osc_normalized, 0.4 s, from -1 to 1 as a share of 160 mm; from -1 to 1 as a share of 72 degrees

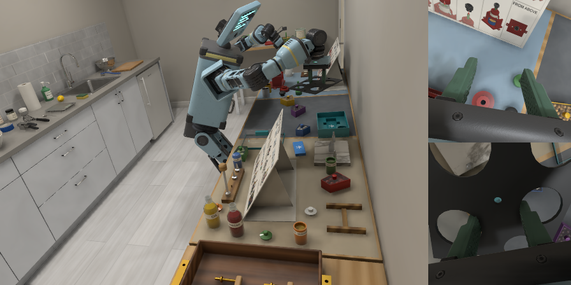R 492 -509 1161, -1 0 -100, -87 49 1, 47. L 521 273 1138, 64 -6 -77, -11 -99 -1, 56. Base. Camera 104 -1971 1682, -8 89 -45, 98 0 -17

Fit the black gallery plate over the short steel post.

[-0.040, -0.296, -0.273, 0.001, 0.001, 0.092, 0.40, 0.000, 0.000, 0.000, 0.000, 0.000, 0.000, -0.01, 0.000, -0.003, 0.000]
